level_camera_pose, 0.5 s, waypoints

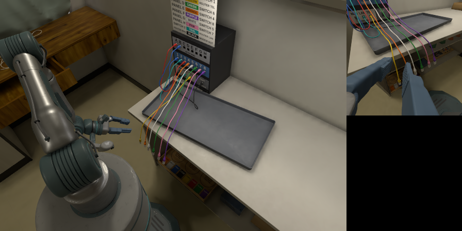R -304 880 653, 81 53 26, 14 26 -96, 30. Base. Camera 1681, -7 77 64, 100 9 0
R424720413581553526514526404030 B500500500

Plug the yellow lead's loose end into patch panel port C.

R423747413564562545557500418030
